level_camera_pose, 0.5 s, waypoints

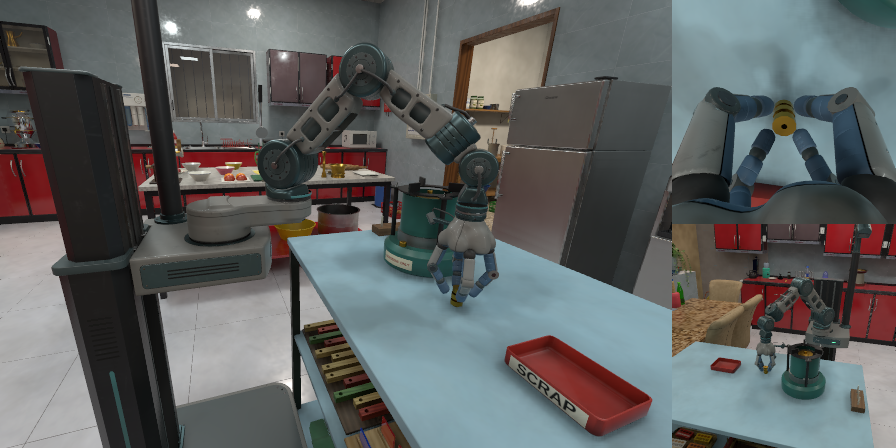R 276 329 622, 0 100 0, 98 0 -21, 38, tips 0 -28 157, 28 0 157, 0 28 158, -29 0 157. Base. Camera 374, 1 29 96, 100 -2 0
R569582405500600500598500479038t500500500i500500500m500500500r500500500 B500500500

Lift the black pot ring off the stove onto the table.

R566545414500600500600500502038
